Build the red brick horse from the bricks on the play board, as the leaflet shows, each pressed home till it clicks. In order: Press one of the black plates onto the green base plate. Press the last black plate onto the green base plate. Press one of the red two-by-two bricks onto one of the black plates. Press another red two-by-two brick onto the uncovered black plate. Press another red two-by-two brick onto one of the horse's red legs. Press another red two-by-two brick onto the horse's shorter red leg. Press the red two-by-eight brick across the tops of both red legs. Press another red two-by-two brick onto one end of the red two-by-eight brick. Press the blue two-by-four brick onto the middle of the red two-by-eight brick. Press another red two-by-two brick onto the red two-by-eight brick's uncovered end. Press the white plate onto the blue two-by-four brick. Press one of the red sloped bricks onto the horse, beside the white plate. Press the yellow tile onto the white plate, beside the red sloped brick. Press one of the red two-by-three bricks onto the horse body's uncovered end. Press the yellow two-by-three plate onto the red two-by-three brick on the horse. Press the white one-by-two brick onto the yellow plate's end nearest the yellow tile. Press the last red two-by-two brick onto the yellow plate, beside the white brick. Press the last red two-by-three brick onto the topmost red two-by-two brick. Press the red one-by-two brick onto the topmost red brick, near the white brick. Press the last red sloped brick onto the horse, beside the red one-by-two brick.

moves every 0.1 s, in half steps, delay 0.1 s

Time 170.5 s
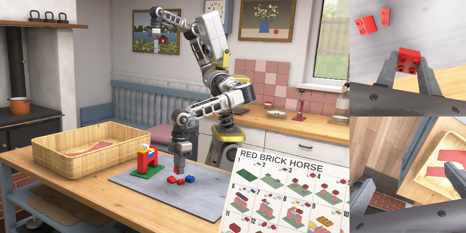C514 R474523714500600500506500400110e526492759 L507628551500600499552499415030e573555574

L427468567502466500500
L427468567502466500500
L427468567500466500500
L427468569500466500500
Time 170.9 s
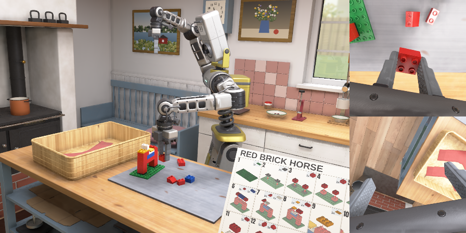C514 R475523714500600500506500400110e526492759 L491620565500600500572500430030e562561574

L427468567500466500500
L427468565500468500500
L433472559500470502500e434510515
L443480551500474502500e444504515
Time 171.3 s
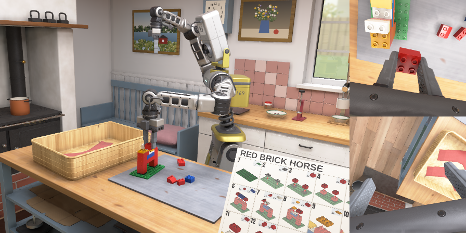C514 R474523714500600500506500400110e526492759 L474613580500600500587500451030e547566577

L461494535500484500500e460508513
L478508522500494500500
L490510510
hold
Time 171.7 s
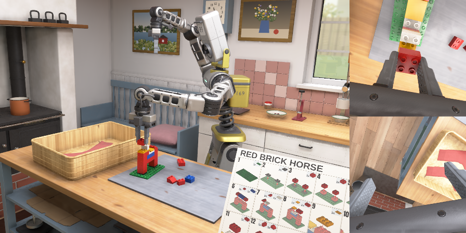C514 R474523714500600500506500400110e526492759 L470614584500600500590500456030e541567579

hold
hold
L502518500
L502534502502500500500
L504530500514500504500
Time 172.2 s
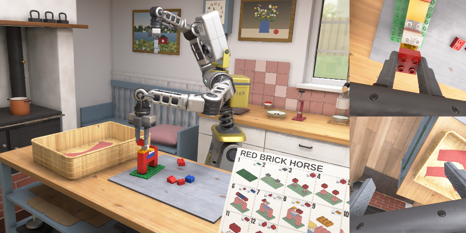C514 R475523714500600500506500400110e526492759 L470616584500600500590500456030e542568579

L504516498524500508500
L504508498518500506500
L500504500
L498502504
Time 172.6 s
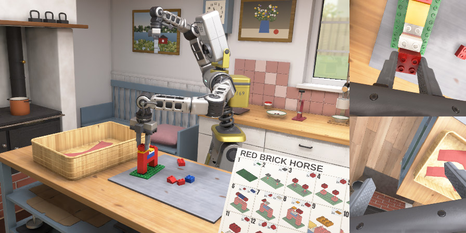C514 R475523714500600500506500400110e526492759 L471620584496599512589509456030e545568578

L498502506
L498502506
L498502506
L498502504494500498500
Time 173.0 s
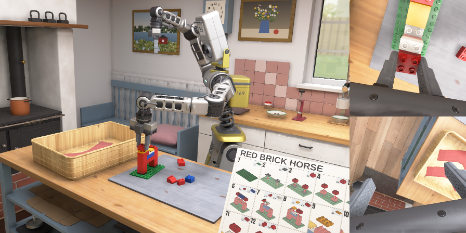C514 R475523714500600500506500400110e526492759 L470620585496599511589509456030e544569578

L500502502486500496500
L500504500484500494500
L500504500486500494500
L500514498492500496500
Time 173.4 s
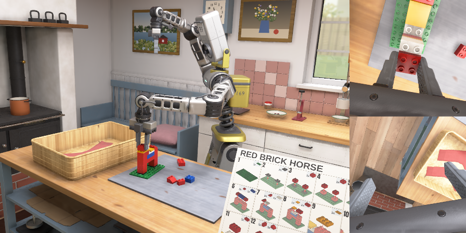C514 R475523714500600500506500400110e526492759 L470620585500600501590501456030e542569579

L502522498
L502524498500500498500
L502518498
L502512498
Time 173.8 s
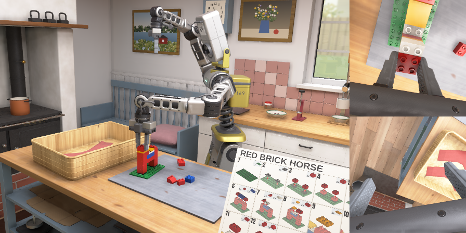C514 R475522715500600500506500400110e526492759 L470621585500600500590500456030e541569579

L500504498500500500500
hold
hold
hold
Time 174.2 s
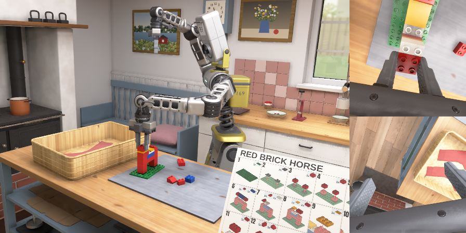C514 R475523714500600500506500400110e526492759 L470621585500600500590500456030e542569579

L500502498500500500534
hold
hold
L502502500
L502488500
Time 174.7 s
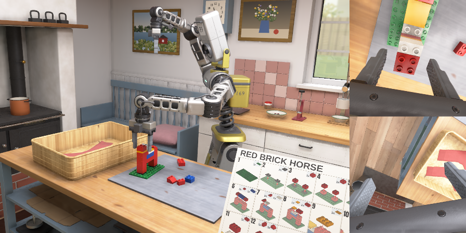C514 R474523714500600500506500400110e526492759 L470622585500600500590500456064e542569579

L500464500
L514452512500494500500
L543456535500484500500
L567470553500476500500
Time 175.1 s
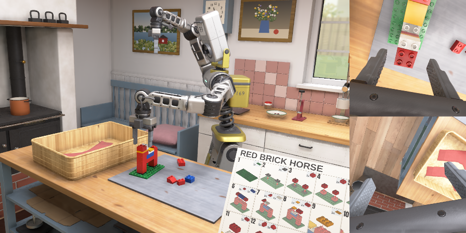C514 R474523714500600500506500400110e526492759 L472614587500600500591500459064e545567577

L581486564502472500500
L583504568502470500500
L583516568500468498500
L579532564502468498500
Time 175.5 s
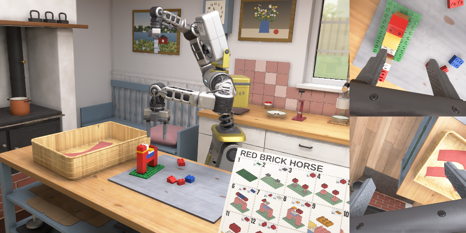C514 R475523714500600500506500400110e526492759 L491613602500600499598500481064e557563575

L573554557502468500500
L567568553502468500500
L563574551502470498500
L557572547500472498500
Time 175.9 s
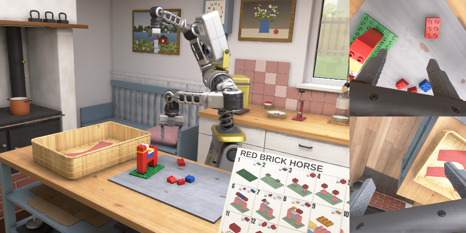C514 R475523714500600500506500400110e526492759 L504624613500600500600500502064e565561574

L549568541500474500500
L535558529502480500500
L520546514502488500500
L508530506
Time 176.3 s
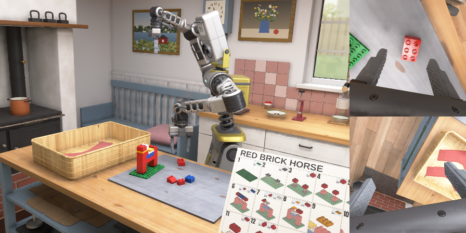C514 R475523714500600500506500400110e526492759 L513638620500600500598500519064e564562574

L502514502
hold
hold
L498522500
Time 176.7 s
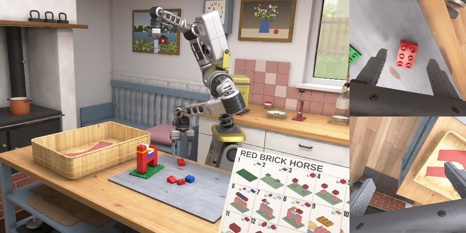C514 R475523714500600500506500400110e526492759 L514641621500600500598500520064e564563574

L498542500
L500546500
L500536500
L500520500
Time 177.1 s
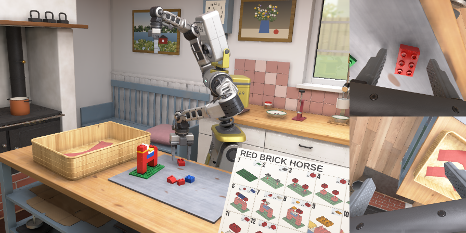C514 R474523714500600500506500400110e526492759 L514648621500600500598500519064e562567574

L500506500
hold
hold
L500500500500500500460
L500500500500500500460
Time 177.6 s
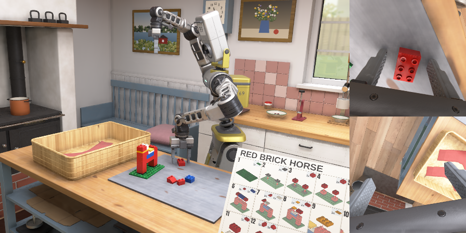C514 R474523714500600500506500400110e526492759 L514650621500600500598500519064e562567575

L500500500500500500460
L500500500500500500469
hold
hold
L500488500
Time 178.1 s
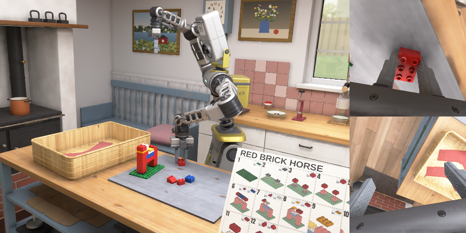C514 R474523714500600500506500400110e526492759 L514650621500600500598500519030e562567575

L500466500
L486444490500506500500
L465434471500516500500
L447430457500524500500
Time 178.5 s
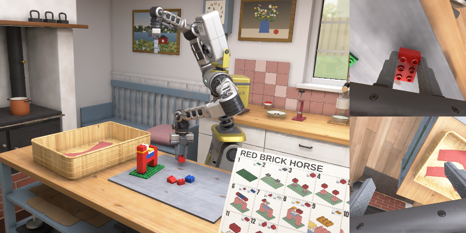C514 R475523714500600500506500400110e526492759 L512641619500600500599500516030e564563574

L439432451500528500500
L435432449500530500500
L435434449498532500500
L435434449498532500500e468504501
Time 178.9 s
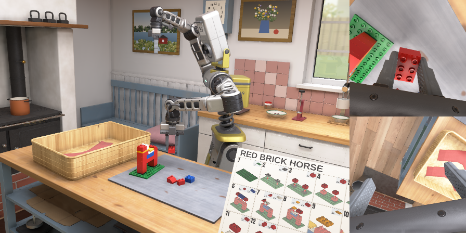C514 R475523714500600500506500400110e526492759 L498627608500600500600500495030e561563574

L435434449500530500500e460504505
L433440447500530500500e454506507
L429454443500532500500e444512511
L427470441498530500500e444512513
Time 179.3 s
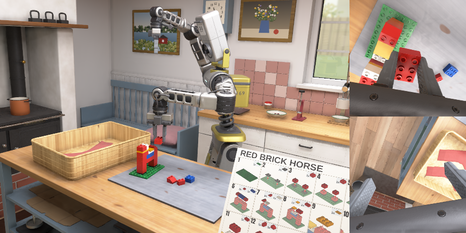C514 R475523714500600500506500400110e526492759 L484613597500600501596500472030e551564576

L431490445498526500500e446510515
L445506457498520502500
L465518471498512502500
L482518484
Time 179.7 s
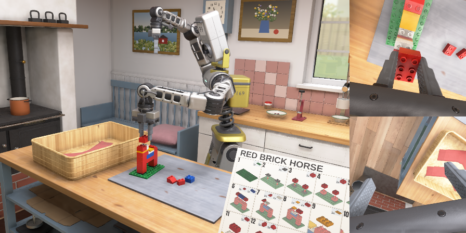C514 R474523714500600500506500400110e526492759 L471612586500600500590500456030e542566578

hold
hold
L500502500
hold
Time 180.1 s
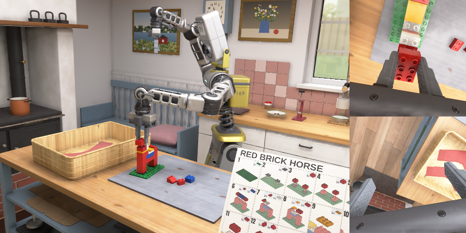C514 R475523714500600500506500400110e526492759 L470613585500600500590500455030e541567579

L498504502494500498500
L496508506480502494500
L494508508478502492500
L496506506488502496500
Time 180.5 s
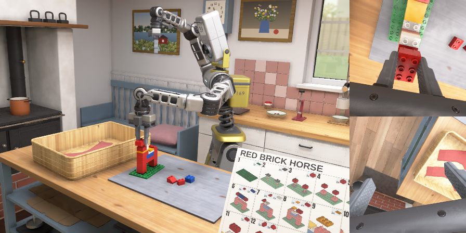C514 R475523714500600500506500400110e526492759 L469615586503600491589493455030e538568580

L500504498496500500500
L504504494
L502502494
L502500496
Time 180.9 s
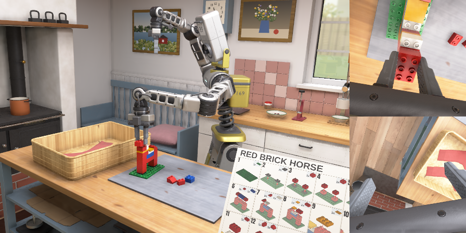C514 R475523714500600500506500400110e526492759 L469615586503599488589491455030e538568580

L502502496504500500500
L500502498512500502500
L500502498516500504500
L500504500516500506500
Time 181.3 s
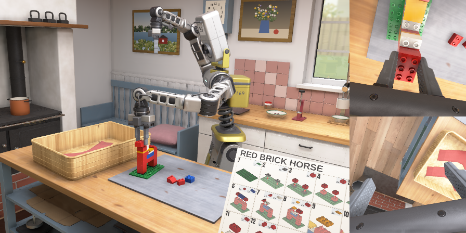C514 R475523714500600500506500400110e526492759 L469615585503600493589495455030e539568579

L500510500510500504500
L502520500504500500500
L502524500
L502522500
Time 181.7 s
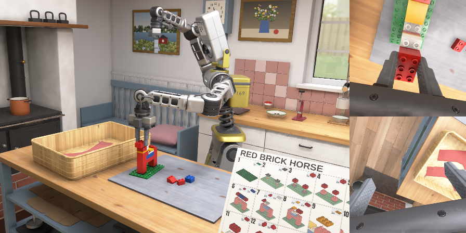C514 R475522714500600500506500400110e526492759 L469616585500600500589500455030e541568579

L500514500
L500508500
L500504500500502500500
hold
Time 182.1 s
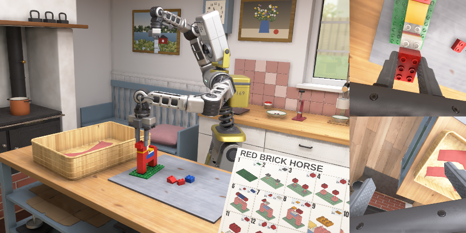C514 R475523714500600500506500400110e526492759 L469616585500600500589500455030e541568579

hold
L500502502500500500534
hold
L498502500
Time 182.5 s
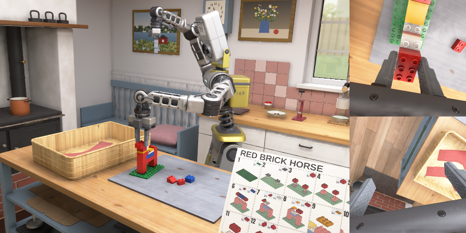C514 R474523714500600500506500400110e526492759 L469617585500600500589500455062e541568579

hold
L500496500
L500478500
L504458498500498500500
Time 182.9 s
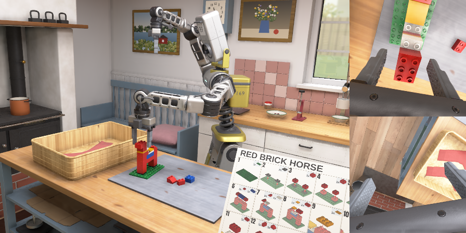C514 R474523714500600500506500400110e526492759 L469616585500600500589500455064e541568579

L520454490500490500500
L540460481500478500500
L555480473500470500500
L561502471500466500500
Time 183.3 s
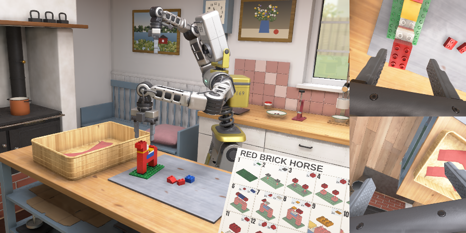C514 R474523714500600500506500400110e526492759 L475607583500600500594500465064e548564576

L561520471500464500500
L557530471500464500500
L553538473502464498500
L550544477502464498500
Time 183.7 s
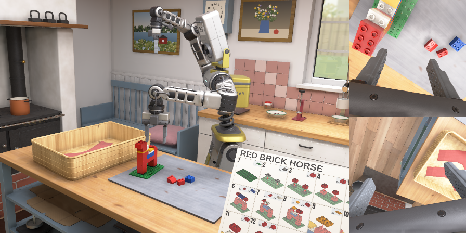C514 R475523714500600500506500400110e526492759 L488612576500600500600500491064e561561574

L550546477500464500500
L548546477500464500500
L549546475500464500500
L549546475500464500500
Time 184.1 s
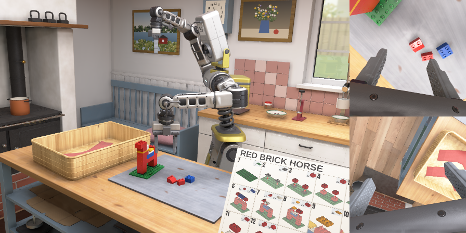C514 R475523714500600500506500400110e526492759 L498622571500600500598500518064e571556574

L548544477500466500500
L548544477500466500500
L544548479500464500500
L538550481500466500500
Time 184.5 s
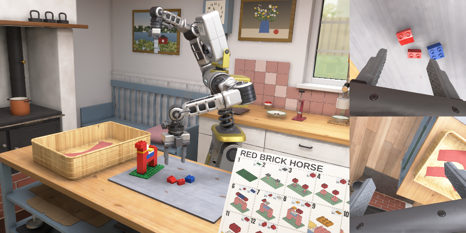C514 R475523714500600500506500400110e526492759 L509632566500600500590500543064e576552575

L526544487500478500500
L512534494
L504520500500498500500
hold
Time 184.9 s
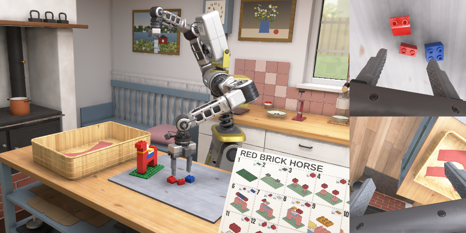C514 R475523714500600500506500400110e526492759 L513640564500600500584500555064e576552575

hold
hold
L500500498500500500474
hold
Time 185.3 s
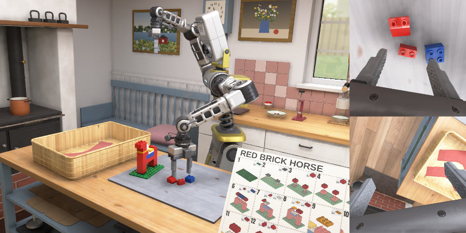C514 R474523714500600500506500400110e526492759 L514641564500600500583500555046e576552575

L500500500
hold
L500512500
L500534500500502500500
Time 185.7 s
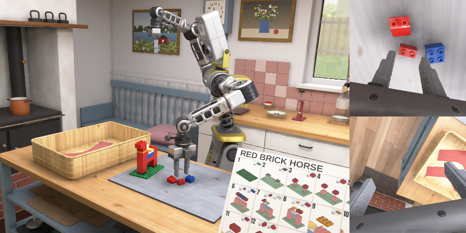C514 R475523714500600500506500400110e526492759 L513641564500600500583500555038e576552575

L500546500
L498542500
L498528500
hold
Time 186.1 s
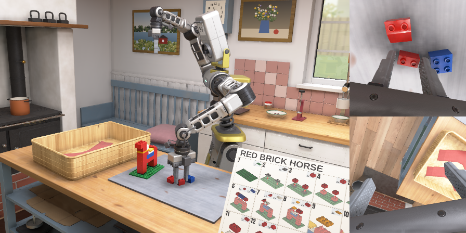C514 R474523714500600500506500400110e526492759 L513650564500600500584500555038e573556574

hold
hold
hold
L500500500500500500462
hold
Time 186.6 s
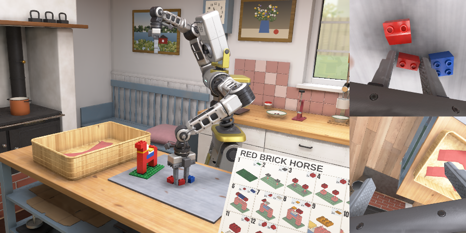C514 R474523714500600500506500400110e526492759 L513650564500600500584500555037e573556574

hold
hold
L500496500
L500478500
L500454500500502500500
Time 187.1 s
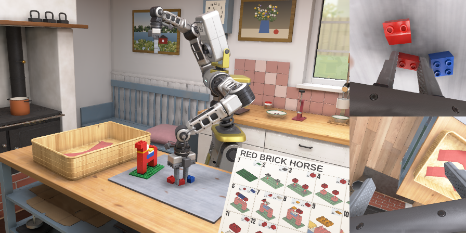C514 R474523714500600500506500400110e526492759 L513649564500600500584500555030e573555574

L500430500500512500500
L500412500500524500500e536480507
L500404500500532500500
L500404500500534500500
